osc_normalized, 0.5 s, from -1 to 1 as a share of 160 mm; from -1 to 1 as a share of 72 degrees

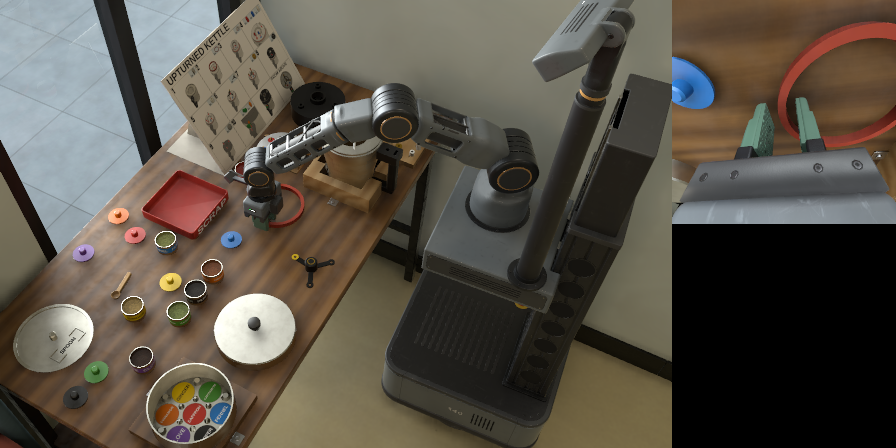R 575 254 20, 0 0 -100, 0 -100 0, 28. Base. Camera -59 1211 1420, 26 -57 -78, -91 -42 0

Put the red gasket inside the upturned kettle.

[0.000, -0.001, -0.007, 0.000, 0.000, 0.000, 0.99, 0.000, 0.000, 0.000]
